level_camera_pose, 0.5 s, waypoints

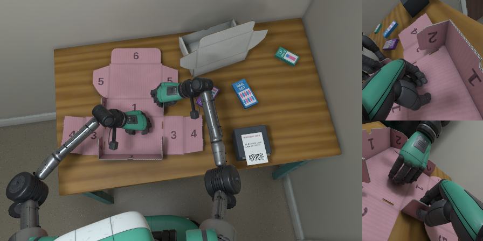R -72 1254 479, -20 98 4, -98 -20 2, 0, tips 15 39 123, 20 51 125, 8 51 126, -13 77 123, -28 81 112. L -168 1293 380, -6 100 -1, -98 -6 -18, 22, tips 15 -28 124, 21 -64 125, 4 -65 125, -12 -66 122, -28 -69 109. Base. Camera 2111, 0 95 31, 100 0 0
R482813370480598504402480502000t500500500i500500500m500500500r500500500l500500500 L458823345494600499402494482022t500500500i500500500m500500500r500500500l500500500 B500500500

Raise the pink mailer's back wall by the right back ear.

R482813361480591536402480495000t503527487i500489495m497488494r500499500 L457828345491600498402490481038i500476502m500493504
